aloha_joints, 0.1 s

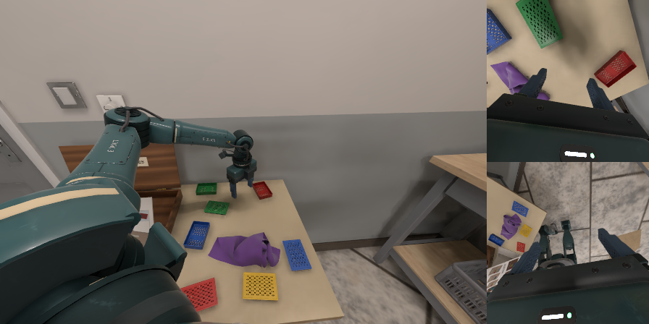R joints 155 40 -121 99 -42 100 -130, 365 -201 453, 0 0 -100, 0 -100 0, 110. L joints 104 63 -119 96 -85 73 -65, 460 367 110, 0 -1 -100, 100 -9 0, 78. Torso joints 361. Base. Head 40 33. Camera 97 57 549, 64 54 -55, 64 -77 0
[1.819, 1.105, -2.081, 1.682, -1.486, 1.269, -1.126, 0.71, 2.699, 0.702, -2.104, 1.731, -0.741, 1.743, -2.273, 1.00, 0.361, 0.000, 0.000, 0.000, 0.699, 0.577]

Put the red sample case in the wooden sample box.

[1.796, 1.062, -2.070, 1.618, -1.468, 1.261, -1.193, 0.71, 2.697, 0.701, -2.104, 1.729, -0.742, 1.742, -2.275, 1.00, 0.361, 0.000, 0.000, 0.000, 0.696, 0.576]
